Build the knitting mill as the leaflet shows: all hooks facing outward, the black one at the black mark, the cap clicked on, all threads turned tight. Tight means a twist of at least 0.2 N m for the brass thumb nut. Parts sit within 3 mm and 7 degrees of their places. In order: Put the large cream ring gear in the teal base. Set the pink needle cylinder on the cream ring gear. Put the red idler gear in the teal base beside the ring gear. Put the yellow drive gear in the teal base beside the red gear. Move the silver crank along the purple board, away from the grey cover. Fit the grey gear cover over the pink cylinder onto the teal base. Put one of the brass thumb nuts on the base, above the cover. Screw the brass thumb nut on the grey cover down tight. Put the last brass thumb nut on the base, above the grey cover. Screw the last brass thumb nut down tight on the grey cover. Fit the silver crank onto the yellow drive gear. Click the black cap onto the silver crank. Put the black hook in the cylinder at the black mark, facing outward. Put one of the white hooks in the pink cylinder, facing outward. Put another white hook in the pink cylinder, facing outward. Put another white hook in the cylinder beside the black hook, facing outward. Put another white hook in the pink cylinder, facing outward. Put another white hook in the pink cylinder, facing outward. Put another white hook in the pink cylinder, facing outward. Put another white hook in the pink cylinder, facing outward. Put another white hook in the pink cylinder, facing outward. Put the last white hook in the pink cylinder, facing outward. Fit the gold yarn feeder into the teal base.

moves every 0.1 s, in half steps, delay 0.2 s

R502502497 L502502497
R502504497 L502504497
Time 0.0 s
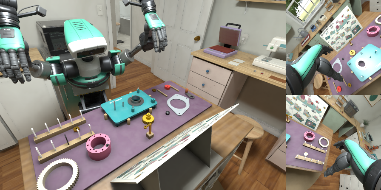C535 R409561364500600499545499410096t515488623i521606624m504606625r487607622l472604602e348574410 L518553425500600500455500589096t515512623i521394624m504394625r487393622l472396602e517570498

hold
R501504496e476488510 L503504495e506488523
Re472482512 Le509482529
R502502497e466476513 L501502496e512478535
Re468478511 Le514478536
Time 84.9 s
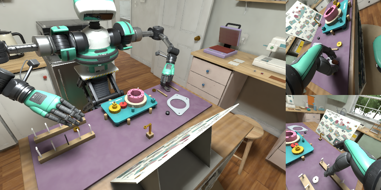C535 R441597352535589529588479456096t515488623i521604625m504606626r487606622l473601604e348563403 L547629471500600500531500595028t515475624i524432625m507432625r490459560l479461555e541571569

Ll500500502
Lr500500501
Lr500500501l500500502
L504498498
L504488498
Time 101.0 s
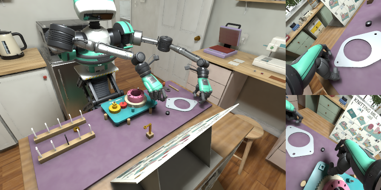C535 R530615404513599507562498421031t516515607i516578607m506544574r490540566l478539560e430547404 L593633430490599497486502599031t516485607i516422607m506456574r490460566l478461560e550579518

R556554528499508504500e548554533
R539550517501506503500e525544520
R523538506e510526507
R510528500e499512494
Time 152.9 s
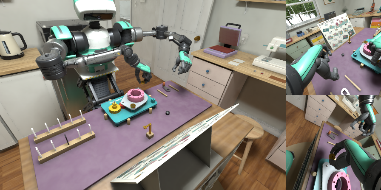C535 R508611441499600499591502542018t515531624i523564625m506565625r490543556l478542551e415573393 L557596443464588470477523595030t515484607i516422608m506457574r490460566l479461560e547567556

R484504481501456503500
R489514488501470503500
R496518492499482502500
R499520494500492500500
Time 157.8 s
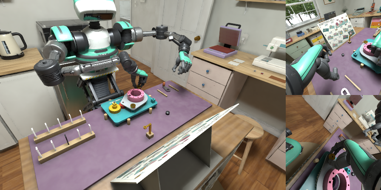C535 R502617436500600498569501573022t515529624i524565625m506567625r490543556l478542551e411580392 L557596443464588470477523595030t515484607i516422608m506457574r490460566l479461560e547567556

Rt500489500i500510500m500510500r500499504
Ri499509500m500507500r500498507l501498506
Rr500500504l501499504
Rr500500504l500500503
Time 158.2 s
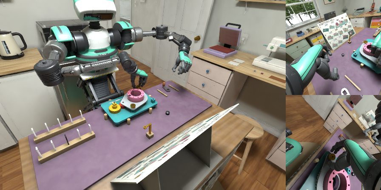C535 R502617436500600498569501573039t515520624i524573625m506575625r490542559l478541553e410580392 L557596443464588470477523595030t515484607i516422608m506457574r490460566l479461560e547567556

Rr500500502l500500502
R509502504r500500502
R521502515501500503500r500500502
R523504523499500504500l501500501
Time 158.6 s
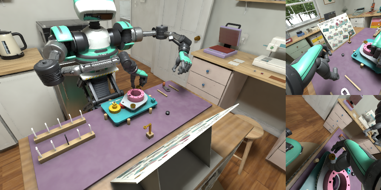C535 R502617436500600498569501573045t515517624i524577625m506577625r490541564l478540558e411580392 L557596443464588470477523595030t515484607i516422608m506457574r490460566l479461560e547567556

R512504528r500499501
R505502528r500499501
R510502528t501505500l500499501
R522502525t502508500
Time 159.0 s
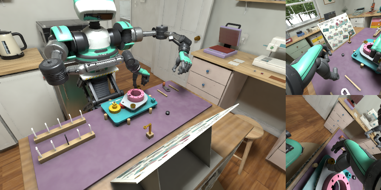C535 R505617441498600498569503572050t514512624i524577625m506577625r490541565l479540559e415579393 L557596443464588470477523595030t515484607i516422608m506457574r490460566l479461560e547567555

R532502517t501510500
R537502503t498512500
R535502488t495510499
R526504472t492506499
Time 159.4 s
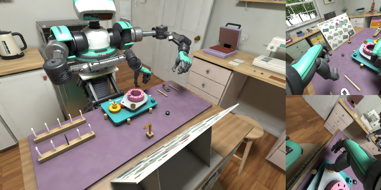C535 R508617446498600498569503572048t521514625i524577625m506577625r490540566l478539560e419579395 L557596443464588470477523595030t515484607i516422608m506457574r490460566l479461560e547567555

R512504465
R497502466t495498500e479488488
R484502470t496494501e467488485
R476504479t498490501e462488484
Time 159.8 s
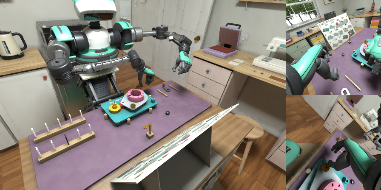C535 R512617442498600498569503573035t515527623i524577625m506577625r490540566l478539560e422580396 L558596443464588470477523595030t515484607i516422608m506457574r490460566l479461560e547567556

R471504490t502487502
R472504505t505486502
R478504521t509489502
R491502530t510495501
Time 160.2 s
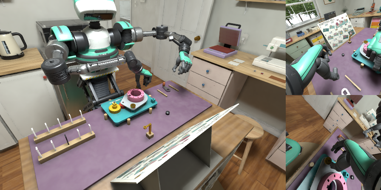C535 R507617438498600498569503573042t506519623i524577625m506577625r490540566l478539560e417579394 L558597443464588470477523595030t515484607i516422608m506457574r490460566l479461560e547567556

R506502531502500501500t509500500
R521502526t506504500
R530504516t503506500
R533504501t500508500
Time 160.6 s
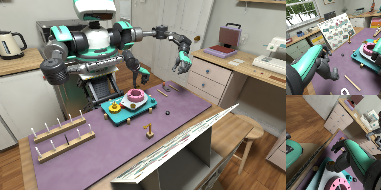C535 R505617444498600498569503573054t518508625i524577625m506577625r490540566l478539560e416579394 L557596443464588470477523595030t515484607i516422608m506457574r490460566l479461560e547567555

R531502487t497508500
R524502475t494508499
R517504465
R502504462t490500500
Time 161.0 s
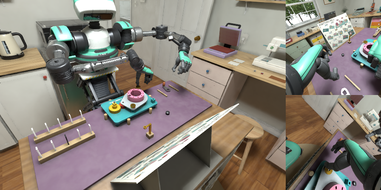C535 R510617445498600499569503572044t526518624i524577625m506577625r490540566l478539560e421579396 L557596443464588470477523595030t515484607i516422608m506457574r490460566l479461560e547567556

R487504462t488494501
R474506470t489489501
R467506485t492483502e461486483
R469506503t499481502
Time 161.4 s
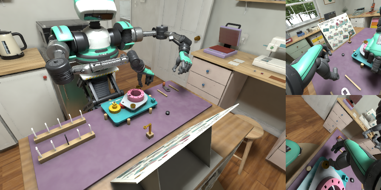C535 R511617440498600499569502572031t514531622i524577625m506577625r490540566l478539560e420580395 L558597443464588470477523595030t515484607i516422608m506457574r490460566l479461560e547567556

R476506517t505482502
R491504528t509490501
R504504529t510497501
R519504525t508502501
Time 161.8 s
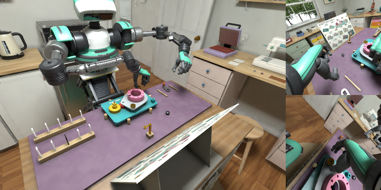C535 R505617441498600498569502573053t507509624i524577625m506577625r490540566l478539560e415579393 L557596442464588470477523595030t515484607i516422608m506457574r490460566l479461560e547567555

R530504516t506507501
R534502504t503511501
R533502491t498515500
R527504478t495516500
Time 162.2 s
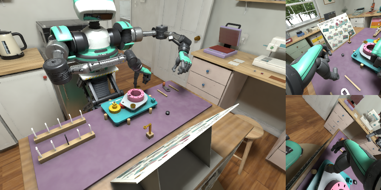C535 R508618446498600499569503572059t521503624i524577625m506577625r490540566l478539560e419579395 L557596443464588470477523595030t515484607i516422608m506457574r490460566l479461560e547567555

R518504466t493516499
R507504461t487515499
R497504459t484510499
R485504465t481500501
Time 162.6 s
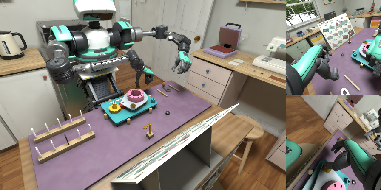C535 R510617443497600499569503572042t533519623i524577625m506577625r490540566l478539560e421579396 L557596443464588470477523595030t515484607i516422608m506457574r490460566l479461560e547567556

R474504477t482490502
R471506492t482482503
R477506506t484474504e476484489
R488506511t488467504
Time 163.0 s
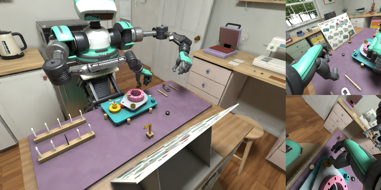C535 R508617441498600499569502572020t517541619i524577625m506577625r490540566l478539560e417580394 L558597443464588470477523595030t515484607i516422608m506457574r490460566l479461560e547567556

R500506514t492463504
R512508511t495462503
R521508505t499463501
R525510493t502466500
